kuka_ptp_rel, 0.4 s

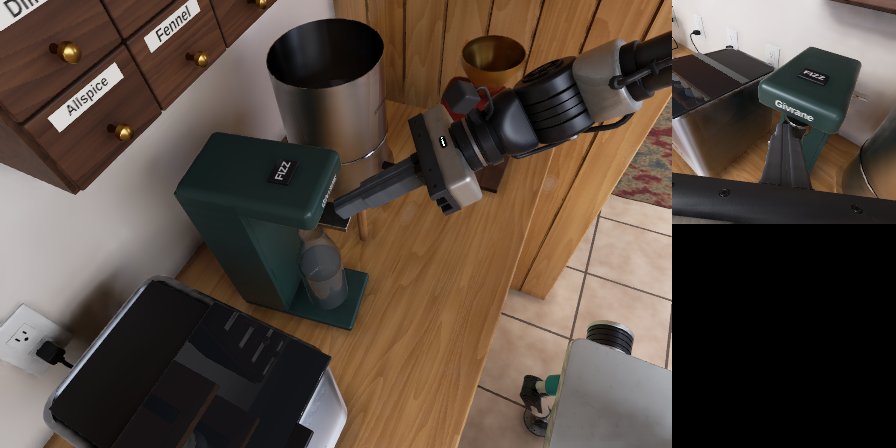R joints 43 27 36 109 86 27 -123, 667 18 301, 74 48 -47, 54 -84 0, 0. Torso joints 287. Camera 467 317 759, 35 -47 -81, -88 -46 -12

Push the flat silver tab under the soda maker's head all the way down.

PTP_REL {A1 0.17, A2 2.62, A3 0.45, A4 0.84, A5 4.22, A6 -0.94, A7 -6.33}
